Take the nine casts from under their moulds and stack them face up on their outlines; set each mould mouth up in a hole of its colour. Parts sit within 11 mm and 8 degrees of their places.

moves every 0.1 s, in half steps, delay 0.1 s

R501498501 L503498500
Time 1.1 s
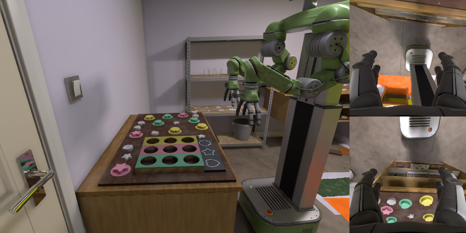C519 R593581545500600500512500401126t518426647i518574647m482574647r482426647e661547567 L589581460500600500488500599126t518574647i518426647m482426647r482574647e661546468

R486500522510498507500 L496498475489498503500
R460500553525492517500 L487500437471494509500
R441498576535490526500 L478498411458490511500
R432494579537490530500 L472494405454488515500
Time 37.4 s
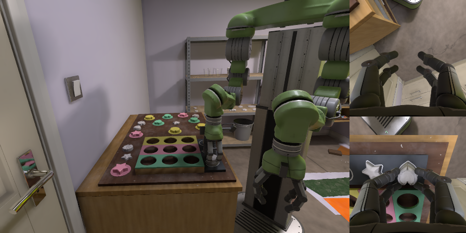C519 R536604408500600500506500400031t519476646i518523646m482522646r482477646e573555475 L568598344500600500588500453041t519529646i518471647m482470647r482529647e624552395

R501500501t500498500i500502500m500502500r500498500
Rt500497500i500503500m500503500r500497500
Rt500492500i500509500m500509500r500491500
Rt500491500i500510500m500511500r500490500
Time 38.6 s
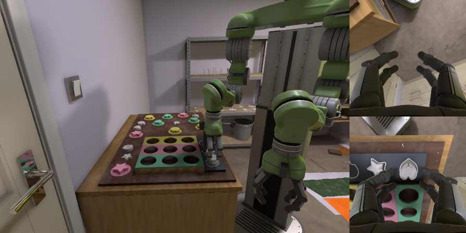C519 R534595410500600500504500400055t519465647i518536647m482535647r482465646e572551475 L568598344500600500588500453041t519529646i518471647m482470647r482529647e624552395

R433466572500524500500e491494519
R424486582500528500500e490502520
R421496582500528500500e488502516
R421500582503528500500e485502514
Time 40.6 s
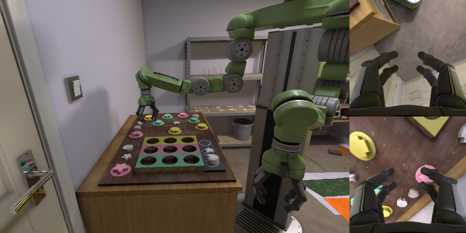C519 R453591493501600499417501444055t519465647i518536647m482535647r482465646e528541492 L568598344500600500588500453041t519529646i518471647m482470647r482529647e624551395

R422500578503528503500
R422508578502528504500
R436524566502524504500
R457546542502516504500
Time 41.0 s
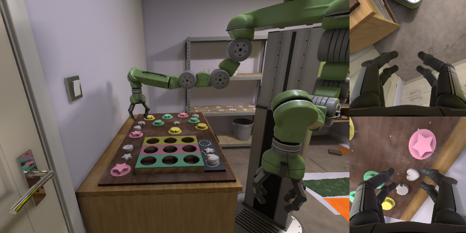C519 R438594510501600499408501462055t519465647i518536647m482535647r482465646e513533500 L568598344500600500588500453041t519529646i518471647m482470647r482529647e624551395

R480550520500508503500
R493530505
R500510497
R503502497
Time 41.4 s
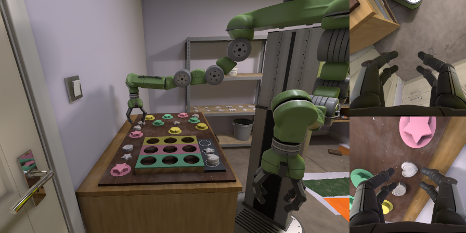C519 R434601512501600499406500465055t519465647i518536647m482535647r482465646e511534501 L568598344500600500588500453041t519529646i518471647m482470647r482529647e624551395

R503500500501500501500
R503498500
hold
R503506497
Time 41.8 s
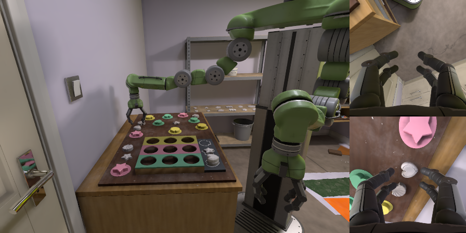C519 R435602512500600500406500465055t519465647i518536647m482535647r482465646e511534501 L568598344500600500588500453041t519529646i518471647m482470647r482529647e624551395

R504522496501500501500
R504532496
R504534496
R503528497
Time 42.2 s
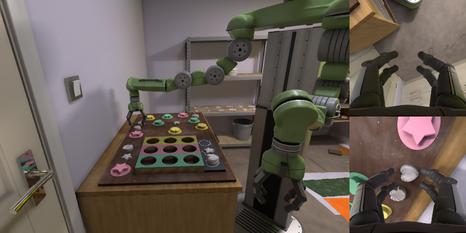C519 R434608511500600500406500465055t519465647i518536647m482535647r482465646e511536500 L568598344500600500588500453041t519529646i518471647m482470647r482529647e624551395

R504520498
R503510500
hold
hold
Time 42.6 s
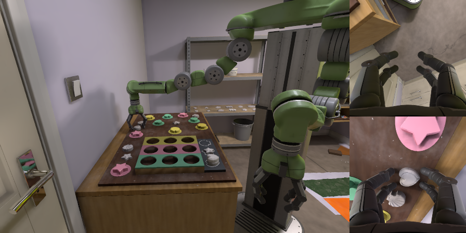C519 R434611511500600500406500465055t519465647i518536647m482535647r482465646e510537500 L568598344500600500588500453041t519529646i518471647m482470647r482529647e624551395

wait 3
R504496498
R505496497
hold
hold
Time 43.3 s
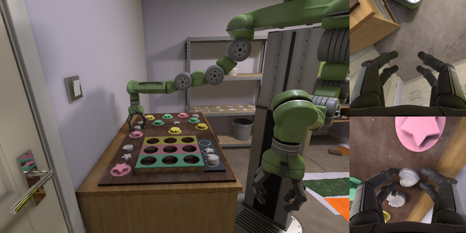C519 R435611511500600500406500465055t519465647i518536647m482535647r482465646e511537500 L568598344500600500588500453041t519529646i518471647m482470647r482529647e624551395

hold
Rt500506500i500494500m500494500r500505501
Rt500511500i500488500m500488500r500511501
Rt500512500i500487500m500487500r500512501
Rt500502499i500497499m500497499r500503499
Rt500506499i500492498m500492498r500508498
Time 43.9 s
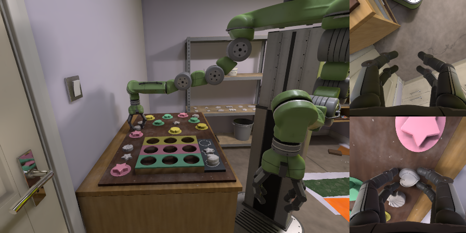C519 R435611511500600500406500465033t519476647i518525647m482525647r482475647e511537500 L568598344500600500588500453041t519529646i518471647m482470647r482529647e624551395

Rt500508497i500489496m500488496r500512496
R504478501t500508498i500490497m500489497r500510497
R506442500i500492498m500492498r500508498e504494498
R516418488500490500500m500492498e518500492
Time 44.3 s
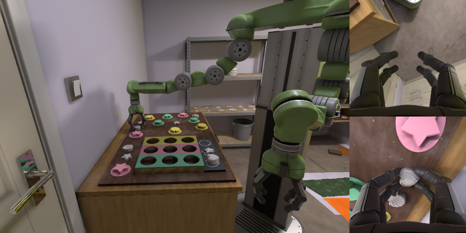C519 R435608511500600500406500465028t519478646i518522646m482523646r482477646e512537500 L568598344500600500588500453041t519529646i518471647m482470647r482529647e624551395

R535420467500474500500i500491498m500491498r500509498e533508481 Le499498499
R556440446500458500500t499507498i500490497m500489497r500510497
R574466432500446500500t499508498i500488497m500488497r500512497
R582486423500438497500
